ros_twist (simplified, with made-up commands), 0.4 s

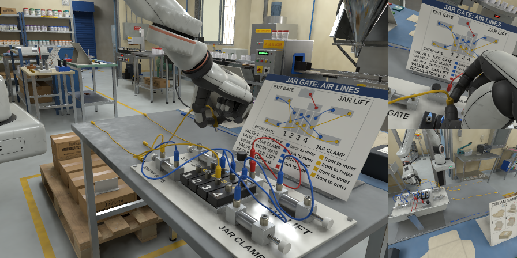R 520 -333 177, 18 30 -94, 96 -26 10, 0, tips 25 51 155, 26 79 157, 9 64 89, -15 61 79, -32 60 72. Base. Camera -2 -849 390, 63 72 -29, 76 -65 2

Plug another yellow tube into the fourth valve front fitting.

twist: {linear: {x: -0.072, y: -0.183, z: -0.109}, angular: {x: 0.56, y: -0.01, z: -0.21}}
gripper: {position: 0.000}
thumb: {thumb_x: 0.000, thumb_y: 0.000, thumb_z: 0.000}
index: {index_x: 0.000, index_y: 0.000, index_z: 0.000}
middle: {middle_x: 0.000, middle_y: 0.000, middle_z: 0.000}
ring: {ring_x: 0.000, ring_y: 0.000, ring_z: 0.000}
little: {little_x: 0.000, little_y: 0.000, little_z: 0.000}
cmd_vel: {linear: {x: 0.000, y: 0.000}, angular: {z: 0.000}}
